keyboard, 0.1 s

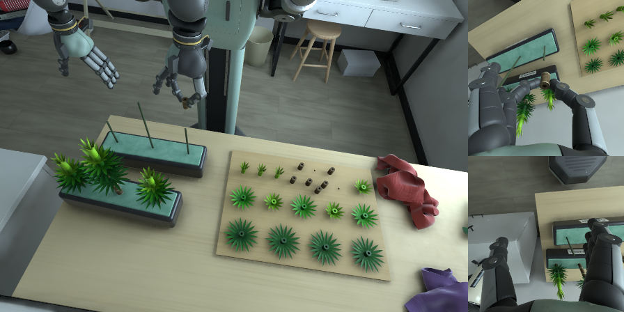R -394 553 627, 0 100 0, 99 0 -14, 126, tips 0 -75 145, 23 74 147, 0 74 147, -23 74 147. L -84 480 479, -8 99 -12, 83 0 -56, 11, tips 0 13 144, 23 -79 145, 0 -15 146, -23 -79 145. Base. Camera 805, 7 84 55, 100 -8 0

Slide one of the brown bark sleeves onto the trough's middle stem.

L> a25 r6 w4 x11
